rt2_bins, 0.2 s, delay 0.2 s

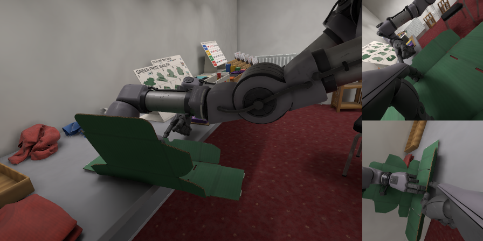R 560 -113 862, -57 82 -4, 69 45 -57, 0, tips 31 82 89, 30 145 95, 5 40 64, -11 38 58, -27 36 55. L 643 18 797, 11 -5 -99, 22 98 -3, 96, tips 15 11 123, 26 -105 124, 5 -107 125, -11 -40 66, -27 -38 59. Base. Camera 394 534 1150, 25 -90 -36, -97 -23 -11

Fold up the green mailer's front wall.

0 120 129 126 145 121 116 255 128 128 128 128 125 129 128 128 128 128 128 128 128 128 128 128 128 128 128 128 128 0 128 128 128 128 128 128 128 128 128 128 128 128 128 128 128 128 128 128
